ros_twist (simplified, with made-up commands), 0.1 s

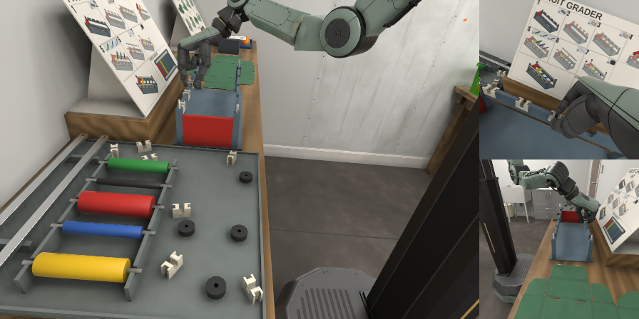R 608 -345 963, 7 29 -95, 100 -5 6, 1, tips 21 41 148, 22 68 150, 8 54 77, -13 51 68. Base. Camera 485 516 1268, -4 -83 -55, -100 0 8

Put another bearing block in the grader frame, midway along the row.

twist: {linear: {x: 0.000, y: 0.000, z: 0.000}, angular: {x: 0.00, y: 0.00, z: 0.00}}
gripper: {position: 0.000}
thumb: {thumb_x: -0.010, thumb_y: -0.038, thumb_z: 0.019}
index: {index_x: -0.009, index_y: 0.038, index_z: 0.019}
middle: {middle_x: 0.000, middle_y: 0.000, middle_z: 0.000}
ring: {ring_x: 0.000, ring_y: 0.000, ring_z: 0.000}
cmd_vel: {linear: {x: 0.000, y: 0.000}, angular: {z: 0.00}}
